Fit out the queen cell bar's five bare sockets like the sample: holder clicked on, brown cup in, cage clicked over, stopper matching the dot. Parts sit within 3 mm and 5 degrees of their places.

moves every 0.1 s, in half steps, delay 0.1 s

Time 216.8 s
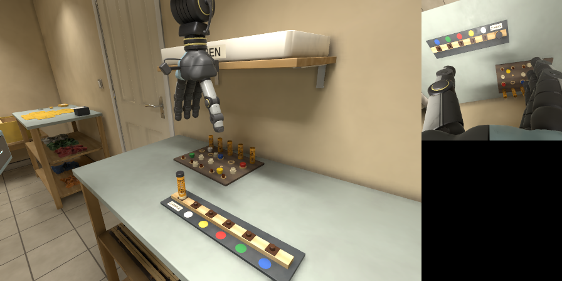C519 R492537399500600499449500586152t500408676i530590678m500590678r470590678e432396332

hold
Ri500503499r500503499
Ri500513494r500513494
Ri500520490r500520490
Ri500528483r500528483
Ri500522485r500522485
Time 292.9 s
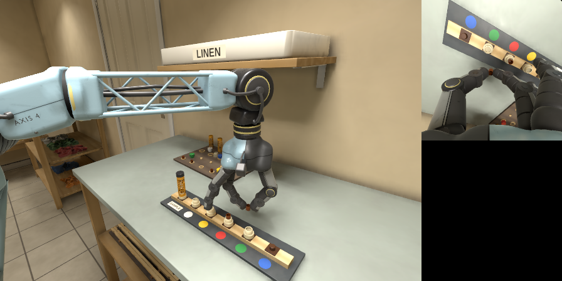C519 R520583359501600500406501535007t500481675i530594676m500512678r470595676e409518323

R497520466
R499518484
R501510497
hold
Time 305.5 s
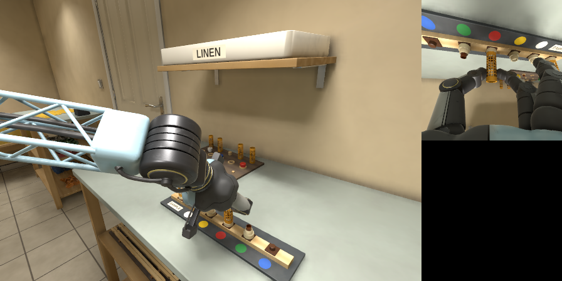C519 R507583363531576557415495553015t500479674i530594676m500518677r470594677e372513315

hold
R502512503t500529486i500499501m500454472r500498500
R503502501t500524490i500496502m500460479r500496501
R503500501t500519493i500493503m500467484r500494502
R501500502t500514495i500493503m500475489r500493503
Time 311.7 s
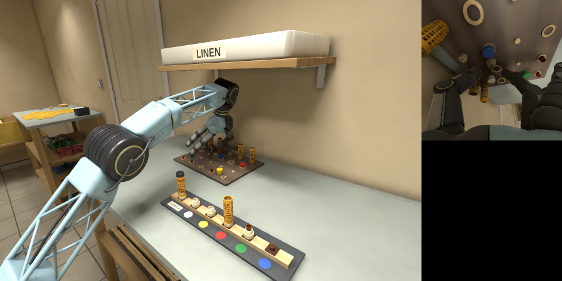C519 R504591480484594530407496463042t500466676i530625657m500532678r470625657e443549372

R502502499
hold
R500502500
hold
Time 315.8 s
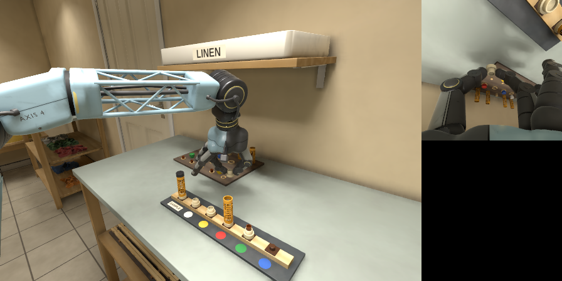C519 R515580400505594534404495528015t500478676i530609669m500517678r470611668e407518326

R534456394499504498500
R532456395
R529454395
R528456393498500501500
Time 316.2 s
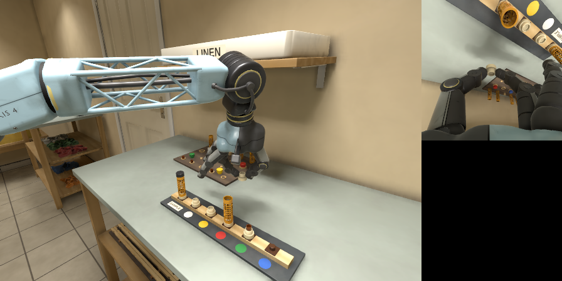C519 R521570379507594534404496529015t500478676i530610668m500517678r470610668e406517322

R529464390
R529474388
R527490392
R526516397t500504499i500499501m500494498r500499501e510502493
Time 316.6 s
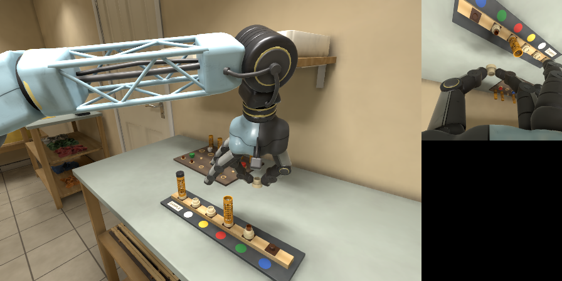C519 R527565356506594534404496529015t500478676i530610668m500517678r470610668e409518318

R520548413i500498501m500493498r500497502e506502501
R514578438i500497502
R509592458m500495498
R505586478m500494498r500498501
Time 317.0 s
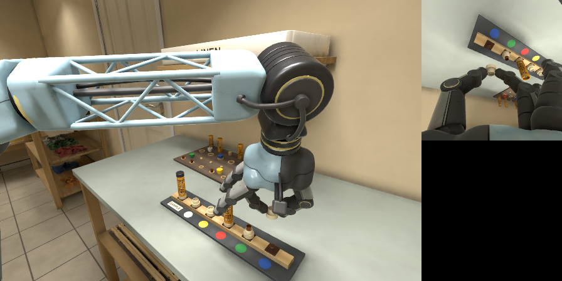C519 R530578342506594534404495529015t500478676i530607670m500516678r470608670e410518318

R501566490
R500542500i500499501
R500524500r500499500
Rm500496499r500500499
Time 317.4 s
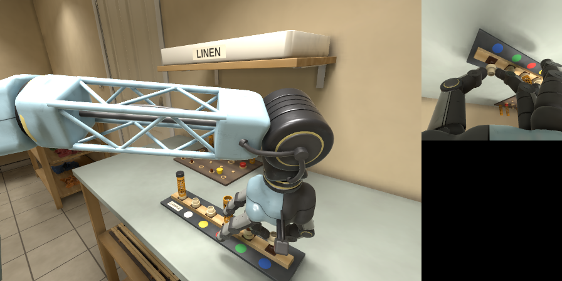C519 R530588341506594534404496529015t500478676i530606671m500516678r470606671e410518317

R500504500i500502499r500502499
Ri500503498m500495498r500504498
Rt500503499i500503498
hold
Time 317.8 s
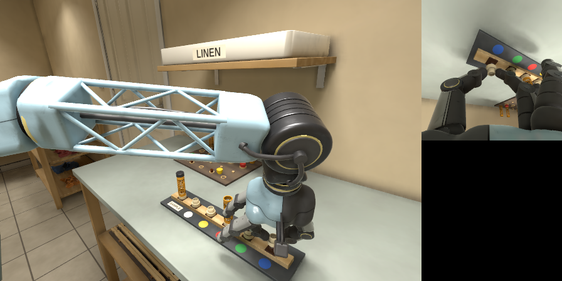C519 R530589341506594534404496529015t500479676i530609669m500517678r470609669e410518317

hold
R497504499t500504499i500501499m500493498r500501499
R497510499t500507497i500497502m500489496r500497502
R497520499i500494504r500493504
R500526500t500508497i500492505m500488496r500492505
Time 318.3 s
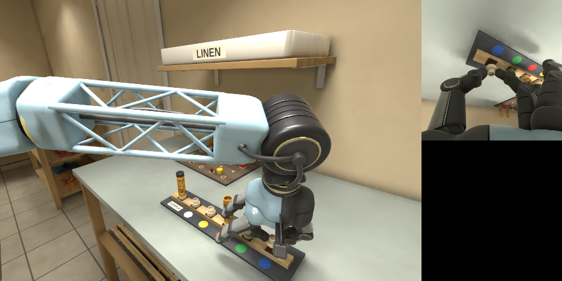C519 R530591341506594534404496529014t500479676i530607670m500516678r470607670e410518317

R500528500r500492504
R500528500t500509497i500496502m500486494r500493503
R501534502t500508498i500497501m500487495r500495502
R499536503t500504499i500500499m500492497r500502499
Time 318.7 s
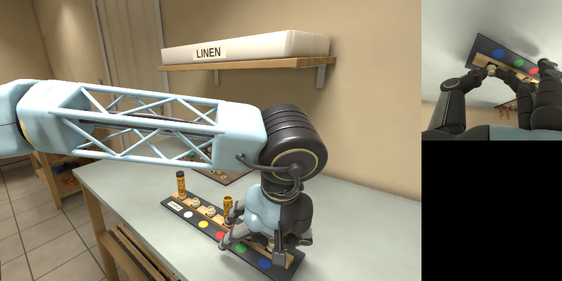C519 R530593341507594534404496529013t500480675i530601674m500516678r470598674e410518317

Ri500506496m500492498r500509496
R499528503i500510495r500512494
Ri500510494r500510494
Ri500507496r500507495
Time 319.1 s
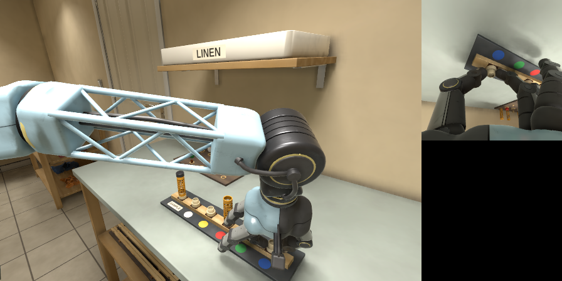C519 R530594341507594534404497529016t500479675i530608670m500518677r470607670e410518317

R501526502i500504497r500505496
Ri500503498
hold
hold
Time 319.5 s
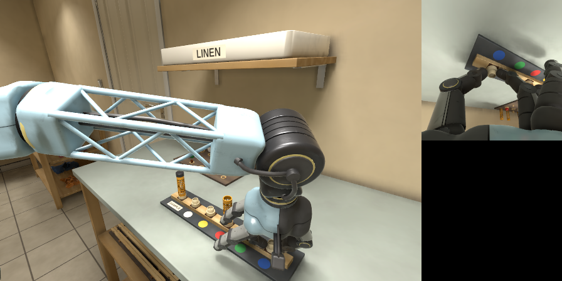C519 R530594341508594534404497529016t500480674i530613666m500519678r470613666e410518317

hold
hold
R501512502r500501500
R500502500i500499500r500499501
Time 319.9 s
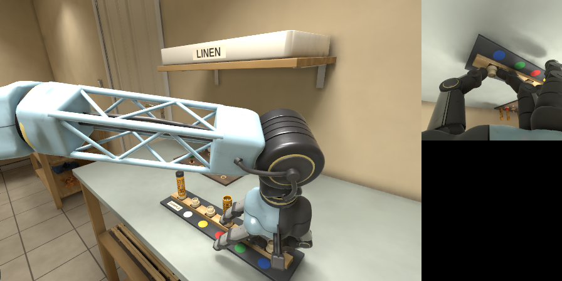C519 R529594341508594534404497529017t500480674i530613666m500519678r470613665e410518317

R500500500i500497502r500497502
Ri500494504m500488497r500493504
R500500500i500493505m500491497r500492505
R500498500t500504500m500492498
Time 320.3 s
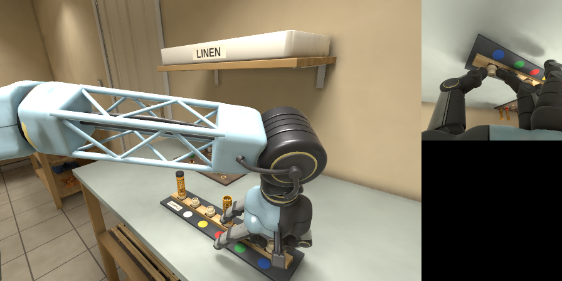C519 R529593341506594534404496529016t500479675i530609669m500518679r470609668e410518317

R500496500t500503500i500498501m500493498r500499501
R500496500i500502498m500494498r500503499
Ri500505497m500495498r500505497
R501498502t500503499i500506496r500505497
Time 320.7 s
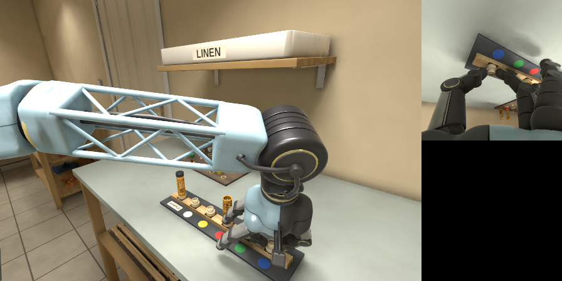C519 R529593341506594534404496529015t500479676i530607670m500517679r470608669e410518317

Ri500506496m500496499r500505497
R500498500t500502499i500504497r500504497
Ri500504497r500503497
Ri500503498r500503497
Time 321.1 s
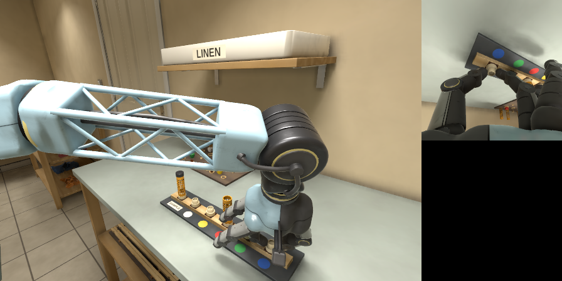C519 R529593341506594534404496529015t500479676i530613666m500518679r470613666e410518317

Ri500503498r500503498
R500488500t500501500i500501500m500498500r500501500
R500470500t500501500i500498501m500501500r500498502
R498444501t500499500r500497502
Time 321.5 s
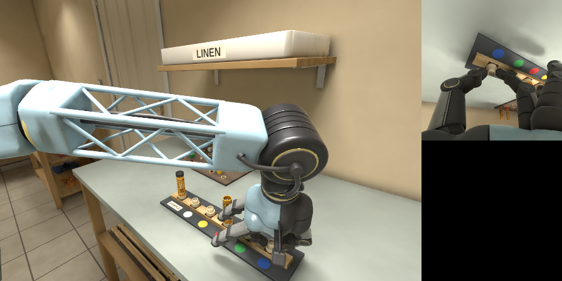C519 R529591341506594534404496529015t500479676i530617664m500518679r470616664e410518317

R496418505t500497500i500500499m500503500r500500499
R491402515497508499500t500494500i500506495m500506499r500506495
R481396529494518502500t500491500i500508494m500508499r500508493
R470414549492524503500t500490500m500510499r500508494
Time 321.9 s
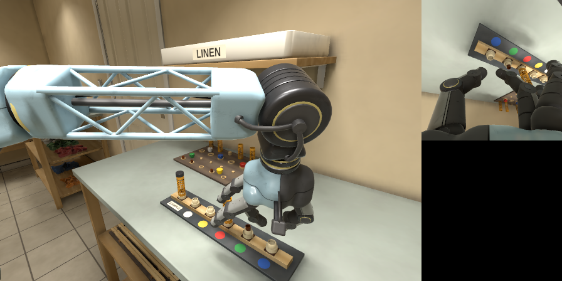C519 R528575343508594532406496533022t500476676i530617663m500521678r470617663e407517318

R458444568492528503500t500493500i500505496r500505496
R451482587492530503500t500497500i500504497m500504500r500503498
R445510595491532504500r500501499
R447534599492532505500
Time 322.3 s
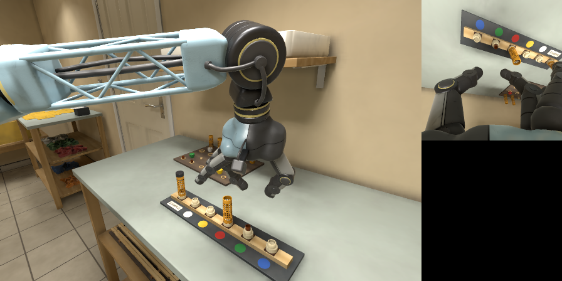C519 R520565357512596525414497551038t500468676i530624657m500529678r470625657e398515321

R450544599492534505500
R454548597492534505500r500503497
R456552598493534507500
R459554598493532507500
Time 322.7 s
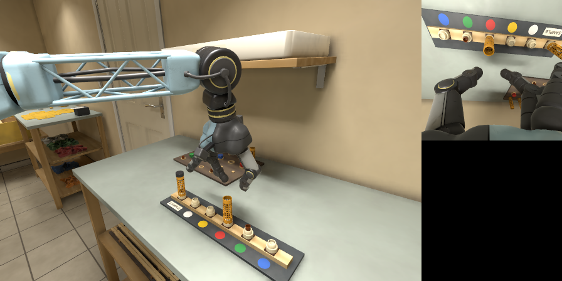C519 R510574377513598515429499570038t500468676i530625657m500529678r470621660e394515323

R462554599494532509500
R463550601494534509500
R466548601495534508500r500504496
R471546605495534508500
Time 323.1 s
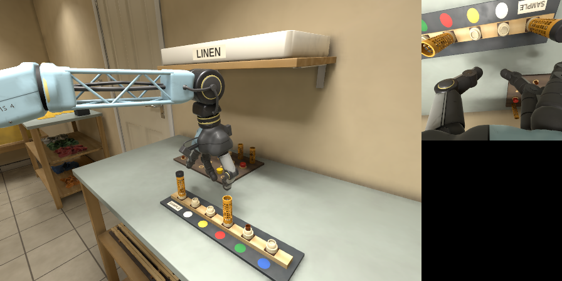C519 R502585396510599507448499585038t500468676i530625657m500529678r470622659e399516330

R475540607497534509500
R480532611495534510500r500503497
R483520614497532509500
R491508611497530509500
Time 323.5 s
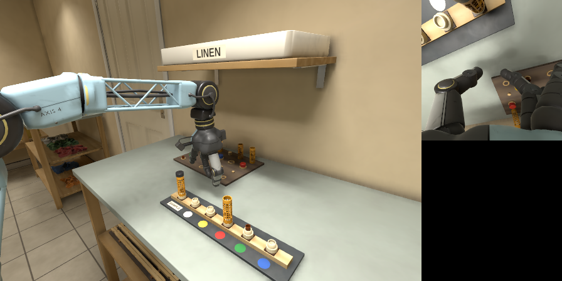C519 R497592418505600501469501595038t500468676i530625657m500529678r470622660e410521342

R499496601498528508500r500503497
R504492586500522507500
R507494565501512504500
R507500541501504502500
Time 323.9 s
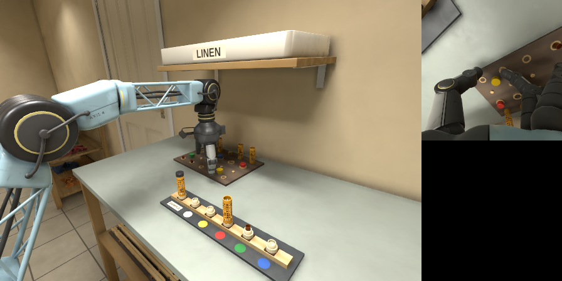C519 R497591438500600499487501599038t500468676i530625657m500529678r470621660e419528354

R504506521r500503497
R501504504
R500504500
Rr500503497
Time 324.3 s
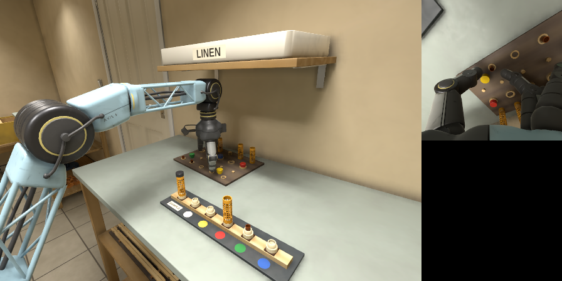C519 R498592442500600499488501599038t500468676i530625657m500529678r470620662e421529356

hold
Rr500503497
Rr500503497
Rr500506494
Rt500502500m500499500
R503510501t500505500m500495500
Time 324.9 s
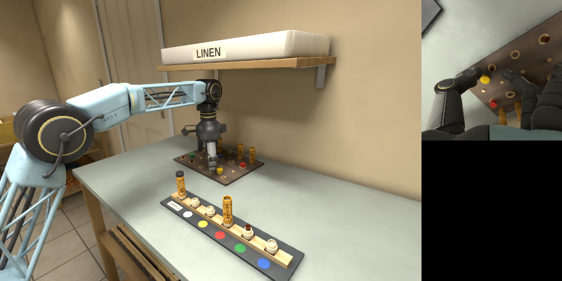C519 R498592442500600499488501599037t500468676i530625657m500529678r470618663e421529356

R503520501t500505500
R503524501t500505500m500495500
R500518500t500505500m500495500
R500510500t500505500m500495500
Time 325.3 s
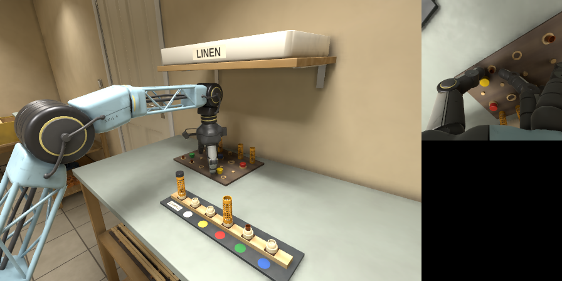C519 R498596442500600499488501599026t500474676i530625657m500523678r470619662e421529356

R500506500t500505500m500495500
Rt500505500m500495500
R500502500t500505500m500495500
Rt500505500m500495500
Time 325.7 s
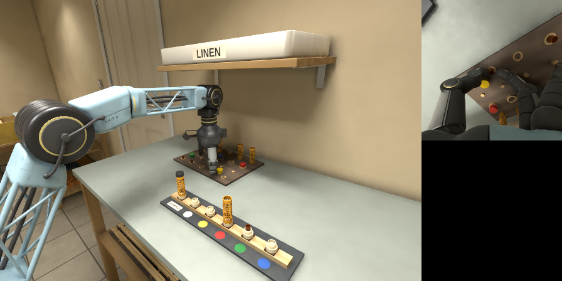C519 R498597442500600499488501599014t500480676i530625657m500517678r470619662e421529356

Rt500505500m500495500
Rt500505500m500495500
Rt500502499m500498499
Rt500504498i500497502m500494497r500504497
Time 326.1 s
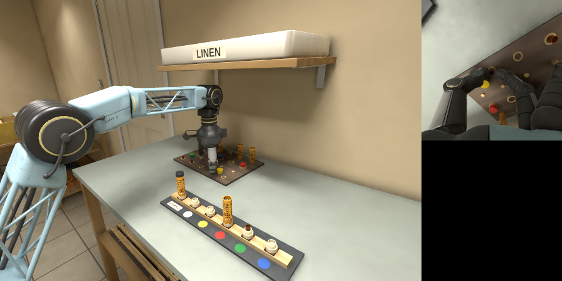C519 R498597442500600499487501599009t500482676i530625657m500515679r470619662e421529356

Rt500505497i500493506m500491496r500499501
Ri500493506r500494504
R499492498t500506498i500492506m500491497r500491507
R499478496i500492506r500492506
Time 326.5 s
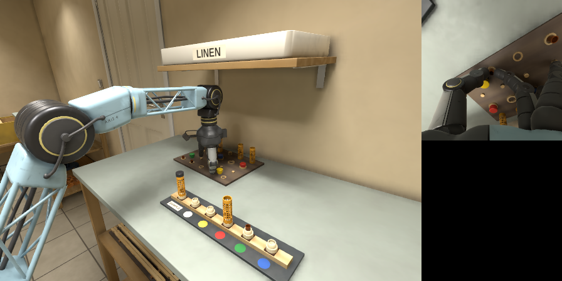C519 R498597442500600499487501599008t500483675i530617663m500514678r470614666e421529356

R493474478500502500500i500492506r500492505
R484486453500506500500i500492505r500494504
R475496425500510500500i500492505r500495503
R471500404500512500500i500492505r500495503
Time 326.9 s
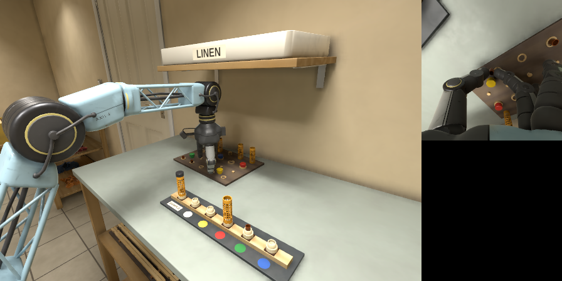C519 R495594434500600499491501600008t500483676i530607670m500514678r470607671e416525350

R474492390500512500500i500492505
R476478387500512500500
R479464387498512501500r500497501
R480462389498512501500
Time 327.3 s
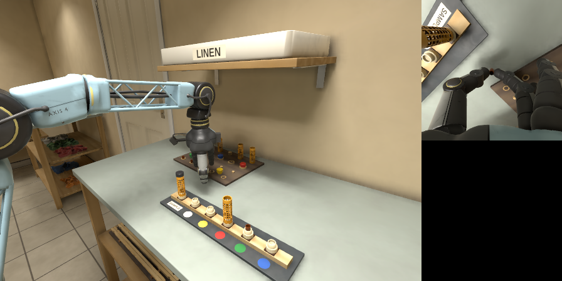C519 R490590411500600500500500600008t500483676i530600675m500514678r470602673e403518336

R482466392498512501500r500497501
R481476398498512501500r500496502
R484486413498510501500r500495502
R487496432498506501500
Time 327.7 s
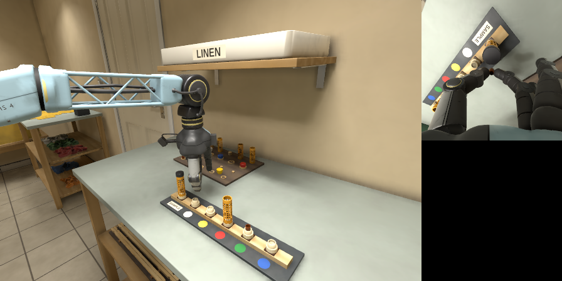C519 R486585391500600500508500600008t500483676i530599675m500514678r470597675e391514326

R492504458
R496506479
R499506491
hold
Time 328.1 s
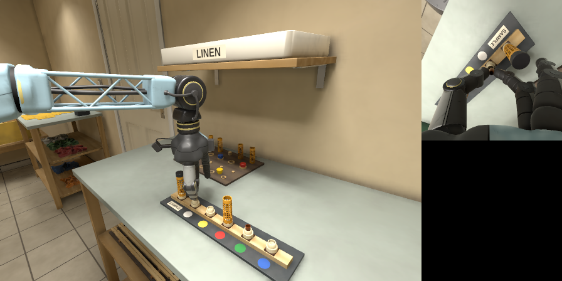C519 R485586385500600499508501600008t500483676i530599675m500514678r470595676e388514324

hold
R500500500
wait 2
R502506499
R501510497
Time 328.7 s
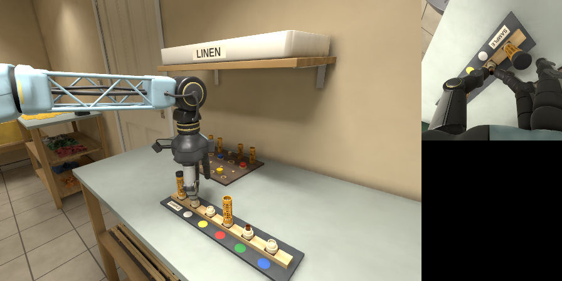C519 R485587385500600499508501600008t500483676i530599675m500514678r470595676e388514324

R501508497
hold
R500500500
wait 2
R500508500
R500514500
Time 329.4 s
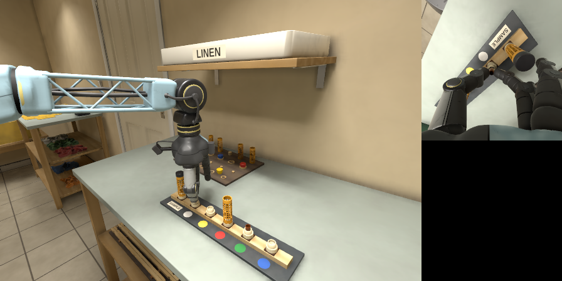C519 R485588385500600499508501600008t500483676i530599675m500514678r470595676e388514324

R500512500
R500506500
hold
hold
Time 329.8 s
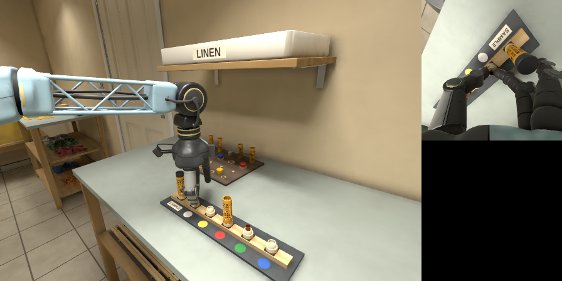C519 R485590385500600499508501600008t500483676i530599675m500514678r470595676e388514324

hold
R500500500500498500500t500503499m500495498
R500500500500494500500t500501500m500499500
R500500500500494500500t500499500m500501500
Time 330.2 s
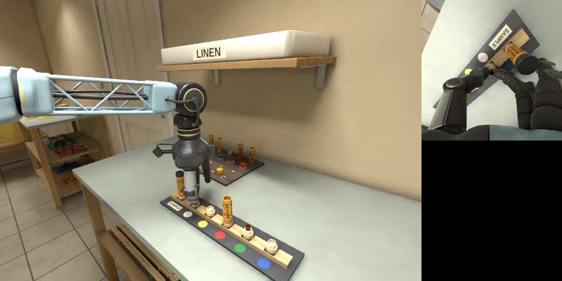C519 R485590385500600499507501600008t500483676i530599675m500515678r470595676e388514324

Rt500499500
Rt500498500m500501500
R500498500
R501484502t500494500i500502499m500505500r500502499
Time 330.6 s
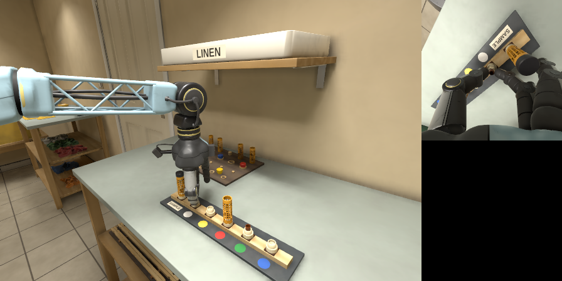C519 R485590385500600499505501600012t500481676i530599675m500516678r470595676e388514324

R499470506500498500500t500492500i500513492m500509500r500515492
R496464524500492500500t500489500i500515491m500511500r500517491
R493472545500484500500t500491500i500514491m500510500r500516490
R493486569500474500500i500511492r500515489
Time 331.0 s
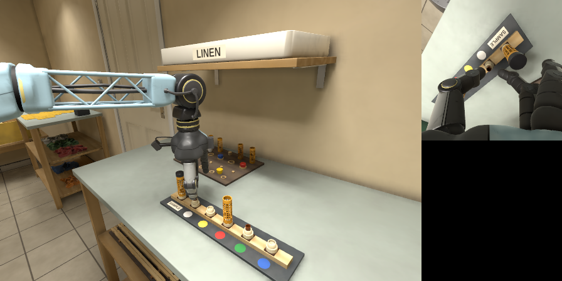C519 R485584389500600499500501600032t500472676i530614666m500527678r470611668e389514325

R490500583500466500500i500510491r500513490
R486510593500462500500i500506495
R485514591500462500500t500499500i500505496r500505496
R484518589500462500500i500505496
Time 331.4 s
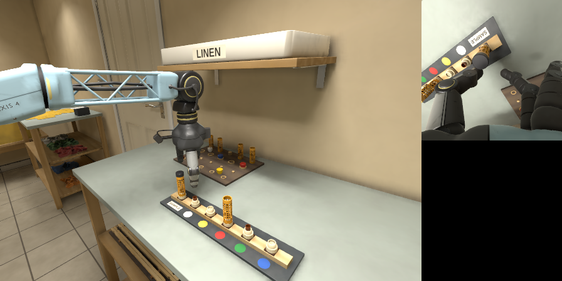C519 R482585407500600499475501597038t500469676i530621661m500530678r470623658e396516331

R484520589500462500500i500504496
R481522589503462501500
R479522588503462501500
R478522586502462499500
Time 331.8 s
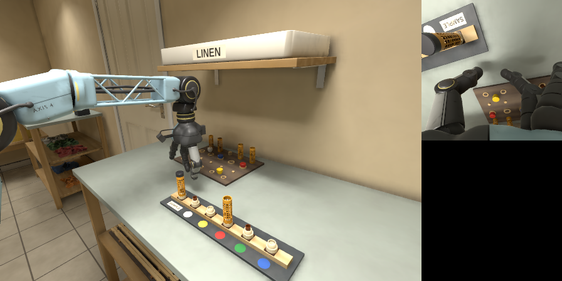C519 R479589424500600499450501587038t500468676i530624657m500530678r470624657e402518339

R476524587500462500500
R473524587500462500500
R474522589502464499500
R476516595502474499500
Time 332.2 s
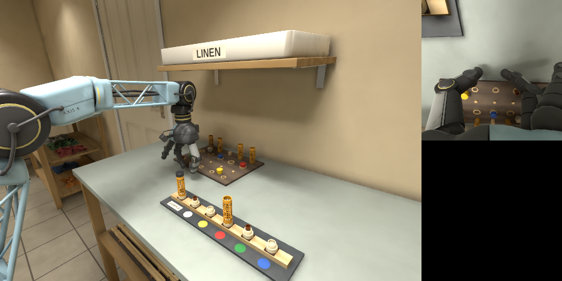C519 R474593442500600499429501571038t500468676i530624657m500530678r470624657e408522348

R482510600503486501500
R497498595501494502500
R514486579
R526484557
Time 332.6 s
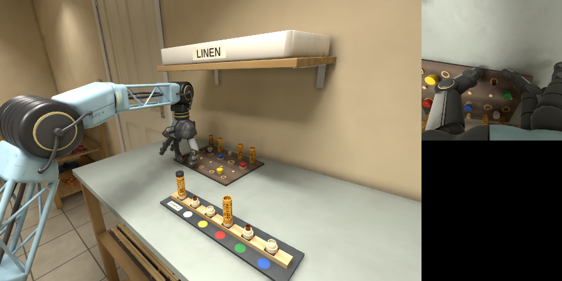C519 R473593461500600499424501566038t500468676i530624657m500530678r470624657e416529361

R525488539502500499500
R519494518
R510502508
hold
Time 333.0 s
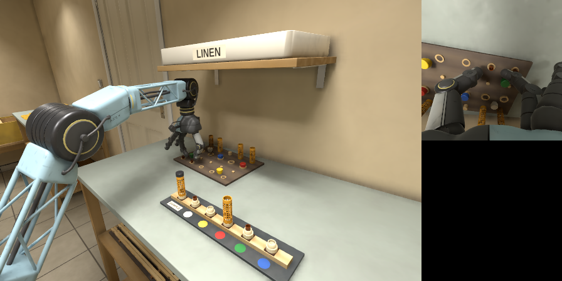C519 R477592466500600499424501566038t500468676i530624657m500530678r470624657e420533367

hold
hold
R501510497t500502500m500498500
R499520496t500505500m500494500
R499524498t500505500
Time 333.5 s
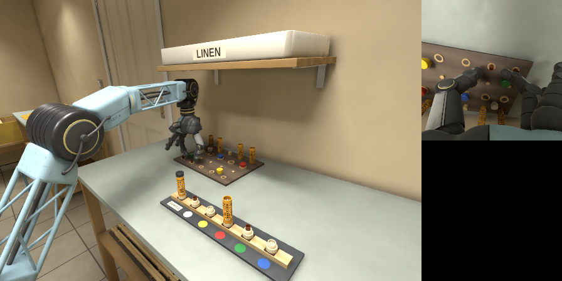C519 R477594466500600499424501566037t500469676i530624657m500529678r470624657e420533366

R499518498t500505500m500494500
R500512500t500505500m500494500
Rt500505500m500494500
R500502500t500505500m500494500
